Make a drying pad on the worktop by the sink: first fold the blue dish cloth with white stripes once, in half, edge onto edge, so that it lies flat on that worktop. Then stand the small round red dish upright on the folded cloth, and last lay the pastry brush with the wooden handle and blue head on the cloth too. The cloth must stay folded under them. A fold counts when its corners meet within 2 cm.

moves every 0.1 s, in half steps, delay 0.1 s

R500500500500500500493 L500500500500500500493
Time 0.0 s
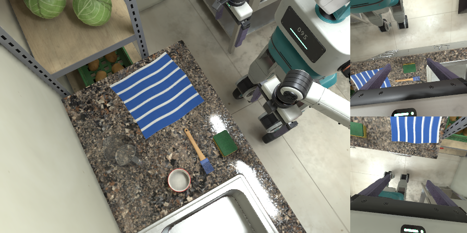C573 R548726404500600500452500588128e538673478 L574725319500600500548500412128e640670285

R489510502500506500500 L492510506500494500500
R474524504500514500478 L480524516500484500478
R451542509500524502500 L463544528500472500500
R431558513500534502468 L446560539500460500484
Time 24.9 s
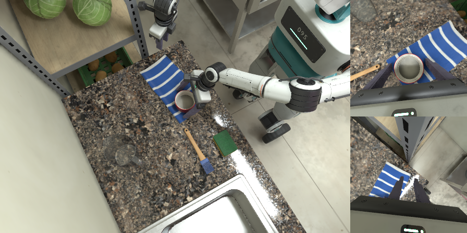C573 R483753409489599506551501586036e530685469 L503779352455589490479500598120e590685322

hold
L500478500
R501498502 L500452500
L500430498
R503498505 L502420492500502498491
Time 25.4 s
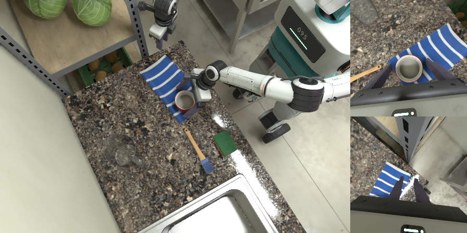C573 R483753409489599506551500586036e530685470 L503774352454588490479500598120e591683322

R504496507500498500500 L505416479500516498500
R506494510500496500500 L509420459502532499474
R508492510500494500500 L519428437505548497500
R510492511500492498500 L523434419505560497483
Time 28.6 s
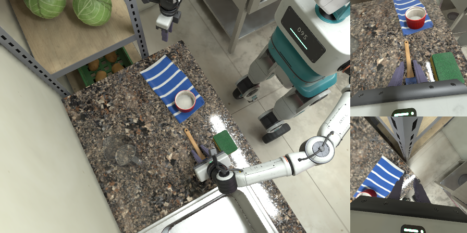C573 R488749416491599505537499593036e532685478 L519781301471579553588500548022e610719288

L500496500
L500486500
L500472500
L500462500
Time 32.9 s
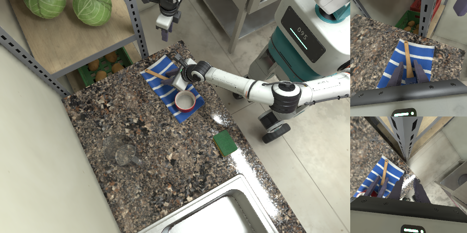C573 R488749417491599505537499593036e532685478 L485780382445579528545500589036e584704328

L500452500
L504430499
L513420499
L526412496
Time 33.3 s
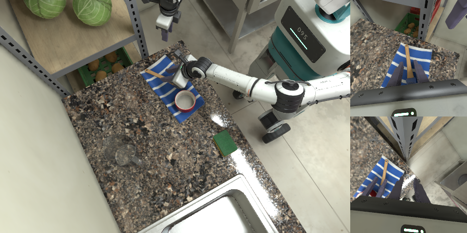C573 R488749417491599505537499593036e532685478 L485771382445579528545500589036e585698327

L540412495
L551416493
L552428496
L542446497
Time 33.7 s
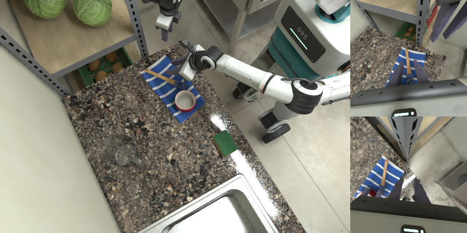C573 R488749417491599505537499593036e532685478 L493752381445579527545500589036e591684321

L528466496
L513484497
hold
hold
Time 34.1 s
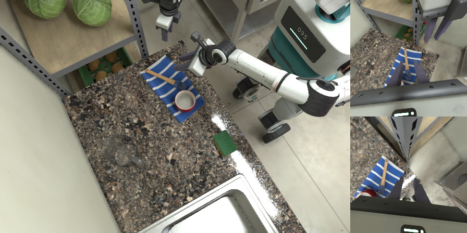C573 R488749417491599505537499593036e532685478 L500743380445579528545500589036e596677317

L500500500
hold
hold
hold
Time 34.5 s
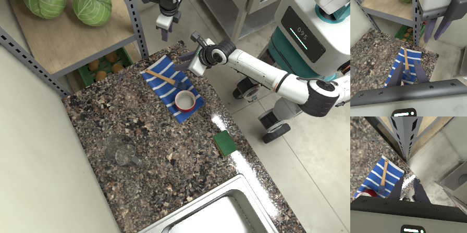C573 R488749417491599505537499593036e532685478 L500743380445579528545500589036e596677317

hold
hold
hold
hold
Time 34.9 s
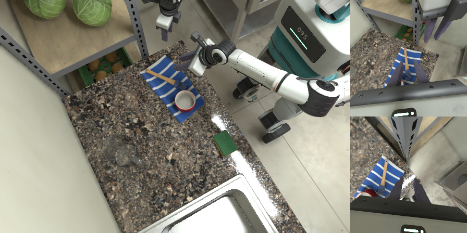C573 R488749417491599505537499593036e532685478 L500743380445579528545500589036e596677317

done
